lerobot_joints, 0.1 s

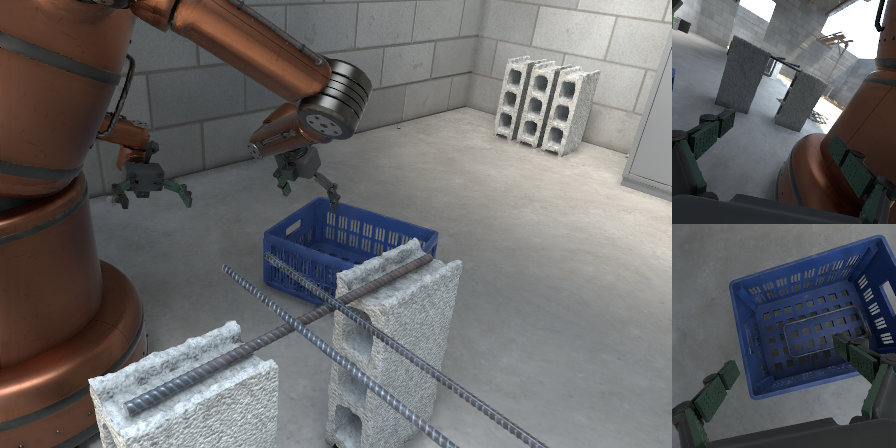R joints 73 46 -87 99 23 -55 -101, 721 -93 269, 43 12 -89, 29 -96 1, 138. L joints 13 32 -19 96 114 -77 83, 373 60 297, -20 -98 -7, -97 19 18, 138. Torso joints 24. Camera -130 -1062 888, 62 63 -47, 74 -67 6
{"right_j1.pos": 72.5, "right_j2.pos": 46.3, "right_j3.pos": -87.4, "right_j4.pos": 99.4, "right_j5.pos": 22.6, "right_j6.pos": -54.9, "right_j7.pos": -101.3, "right_grip.pos": 100, "left_j1.pos": 13.3, "left_j2.pos": 31.7, "left_j3.pos": -19.2, "left_j4.pos": 95.6, "left_j5.pos": 113.7, "left_j6.pos": -76.6, "left_j7.pos": 83.2, "left_grip.pos": 100, "t1.pos": 23.6}

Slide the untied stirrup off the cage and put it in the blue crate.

{"done": true}
